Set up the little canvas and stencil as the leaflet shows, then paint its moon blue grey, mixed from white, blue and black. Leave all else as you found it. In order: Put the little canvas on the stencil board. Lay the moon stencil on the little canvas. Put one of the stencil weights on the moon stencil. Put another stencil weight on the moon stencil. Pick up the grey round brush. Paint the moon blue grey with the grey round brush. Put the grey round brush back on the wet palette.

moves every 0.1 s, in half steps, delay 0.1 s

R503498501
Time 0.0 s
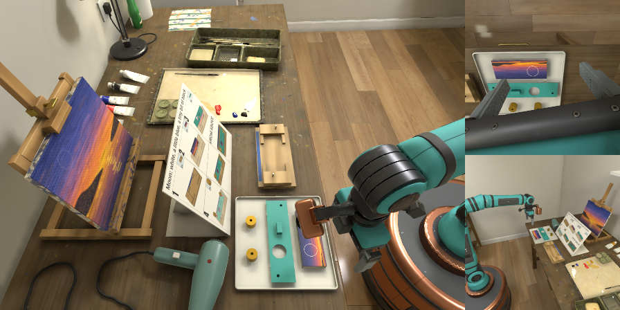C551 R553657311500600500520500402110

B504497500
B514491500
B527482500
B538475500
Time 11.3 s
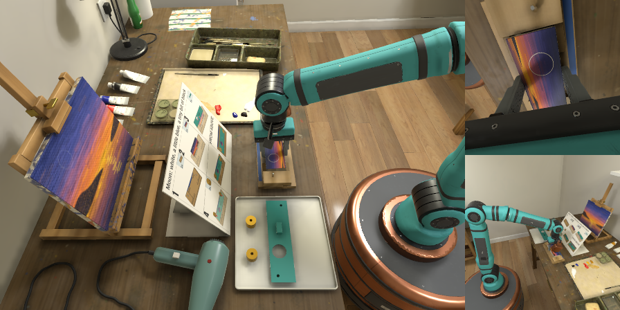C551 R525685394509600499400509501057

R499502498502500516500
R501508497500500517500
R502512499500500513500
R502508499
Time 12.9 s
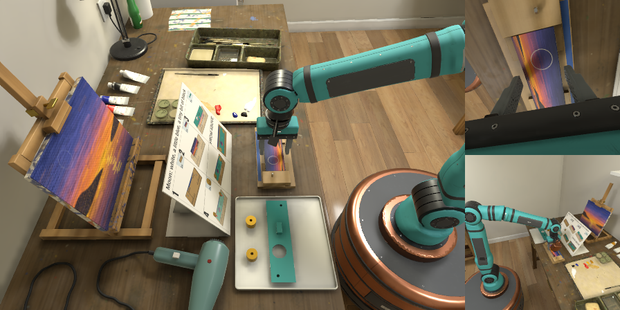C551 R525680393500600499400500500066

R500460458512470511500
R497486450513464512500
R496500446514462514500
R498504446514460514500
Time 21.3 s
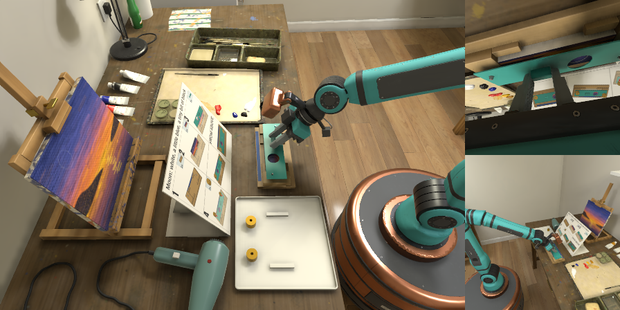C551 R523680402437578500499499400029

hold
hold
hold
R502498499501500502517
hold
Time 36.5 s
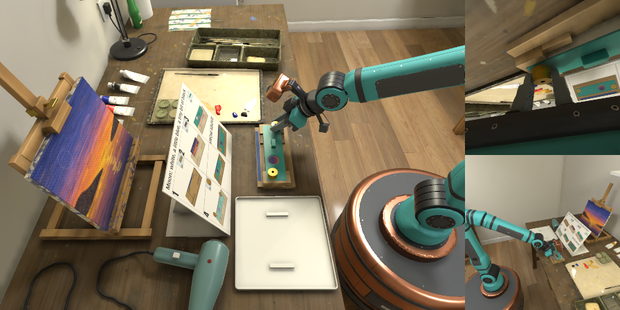C551 R527681421439576521467499405026

hold
hold
hold
R502494499
R502472499
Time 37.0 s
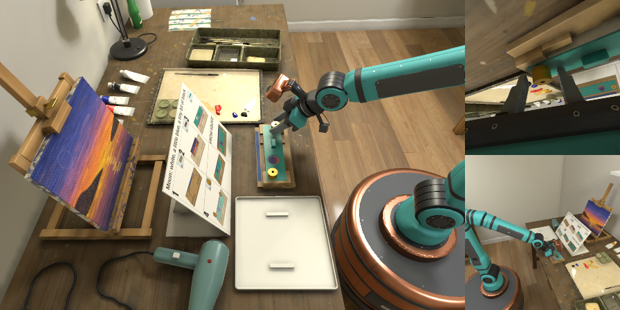C551 R527681421439576521467499405045

R499448504
R486436532499500496500
R469442564497500491500
R454462592495500485500
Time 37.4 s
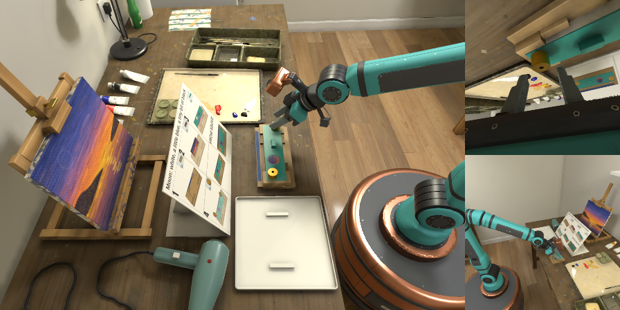C551 R526674422439577521467500405045

R447482608494502483500
R445492615494502483500
R444494617495502485500
R446494617495502485500
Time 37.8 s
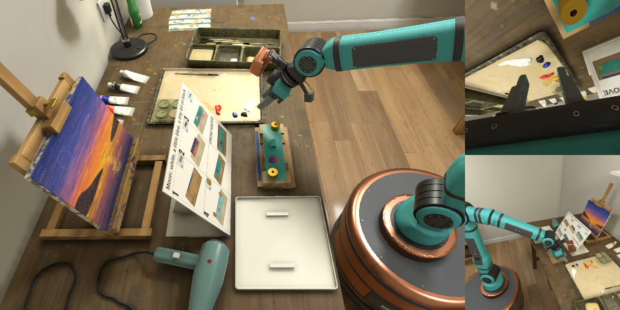C551 R516670440447583518467499406045

R446494617495502485500
R445494615494500483500
R445494615494500483500
R445494615497502484500
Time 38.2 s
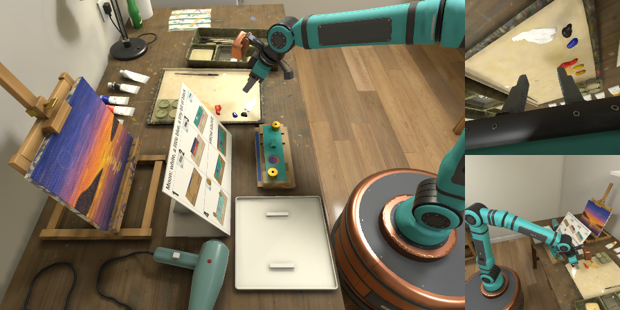C551 R506669461456589515466499406045

R446494612497502484500
R455494594497502486500
R466496571497500491500
R482494538
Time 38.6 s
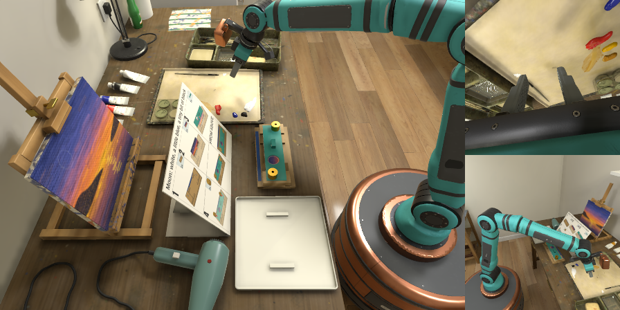C551 R496669479465593512466500406045

R493494517499500498500
R501494502
R502498499
hold
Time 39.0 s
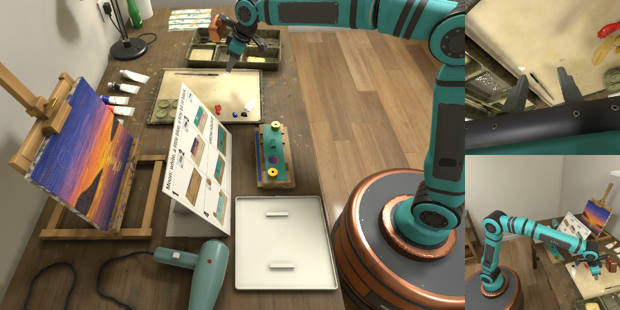C551 R493668486468594511466500406045

R500498500
R492502507499498492500
R481508513497494484500
R466518525493490473500
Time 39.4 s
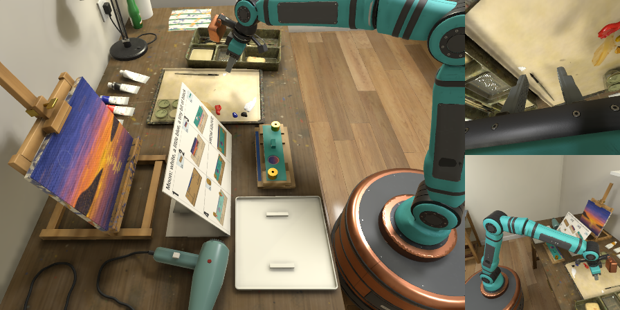C551 R492669486469594511466500406045

R456522532490488465500
R451524536490486461500
R449524537490486459500
R449522537490486459500
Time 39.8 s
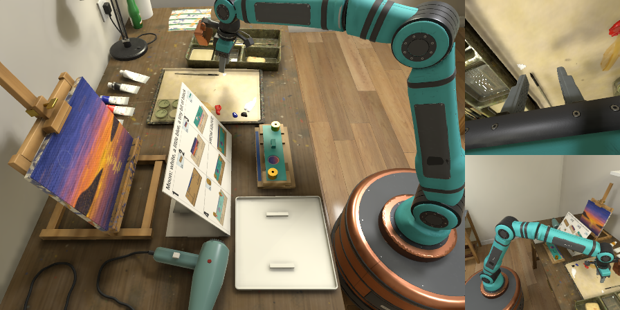C551 R485673492488599505473501404045

R450522539490486459500
R450524539490486459500
R452522538489486462500
R460518531491488467500
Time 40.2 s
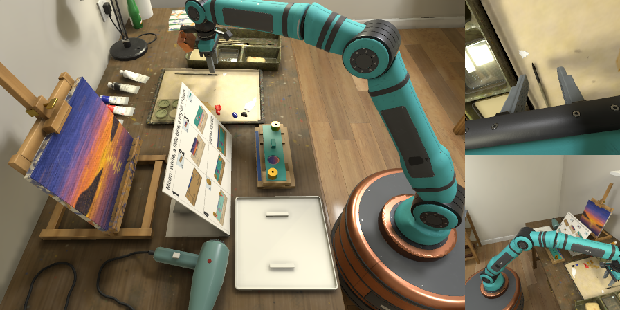C551 R476677498510600500481502402045

R470512523493490475500
R485504512497494484500
R495498504
hold
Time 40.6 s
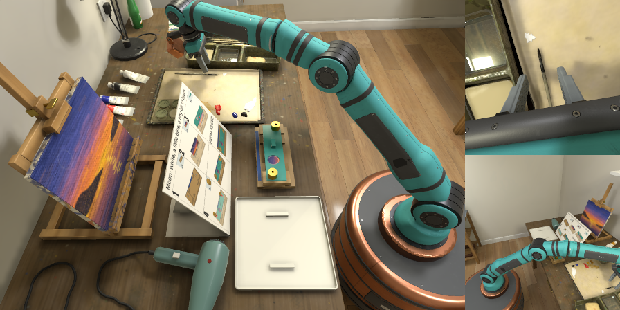C551 R468680503530595496488500401045

hold
hold
R501514497500502500476
R501528497
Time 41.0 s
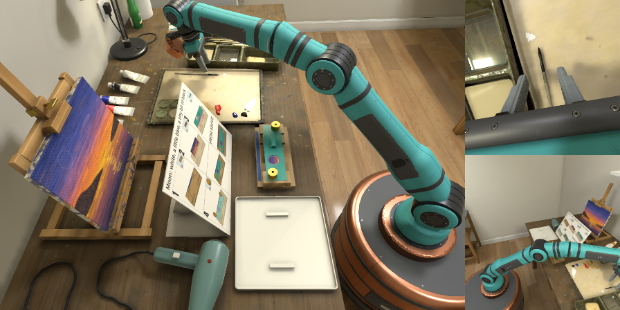C551 R468680503531595496489500401045

R501538497
R503536497
R503528497
R503518497
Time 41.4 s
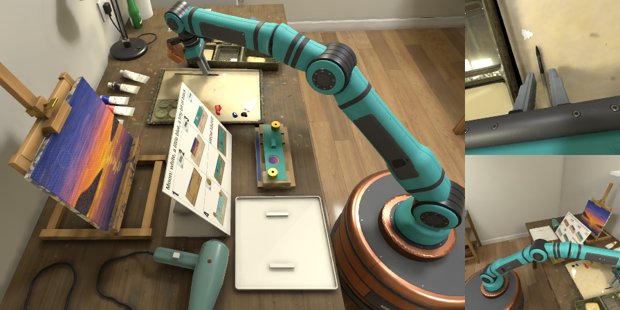C551 R468686503531595496488500401021

hold
R502500499
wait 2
R502498499500500500479
hold
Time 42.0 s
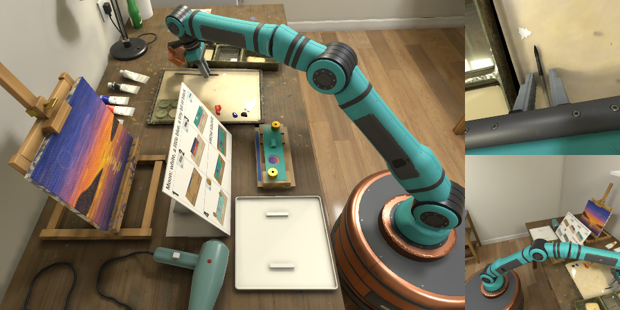C551 R468689503531595496488500401021

hold
hold
R501488497
R503466497
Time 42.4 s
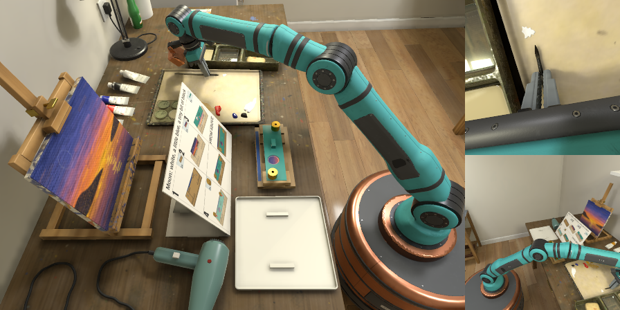C551 R468689503531595496488500401005

R509440488502500506500
R518420473503500516500
R530424453504500528500
R538448440504500537500
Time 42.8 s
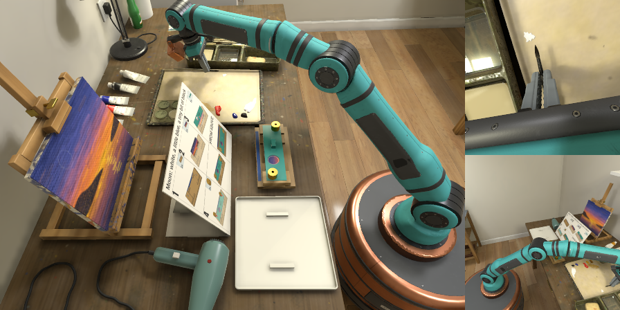C551 R469683502529596496488500401005

R544472433506500540500
R545488429507500544500
R544490427507500544500
R546488426506500547500
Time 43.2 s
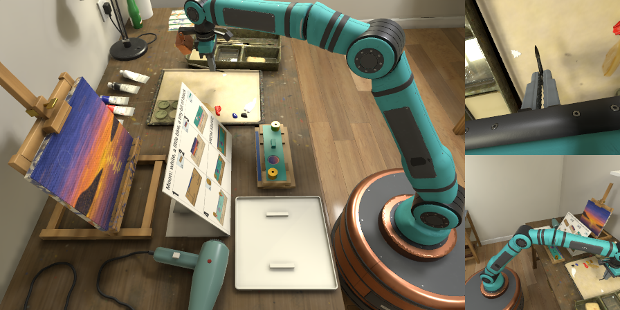C551 R476675491505600499488500401005

R546488426505500545500
R548488426505500545500
R546486426507500544500
R546486426507500544500
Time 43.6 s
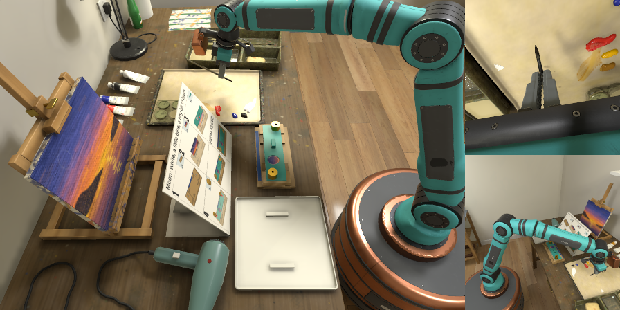C551 R484674479481598502488500401005

R549484428507500544500
R549484428505500545500
R548486426505498545500
R548492426505498545500
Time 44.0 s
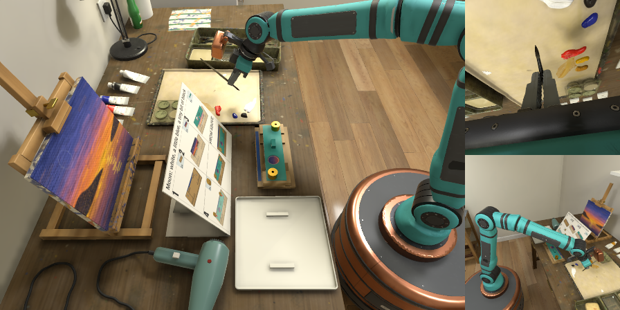C551 R493671465451587506488500401005

R541508437504500537500
R530528458504500524500
R516536479502500512500
R508526493
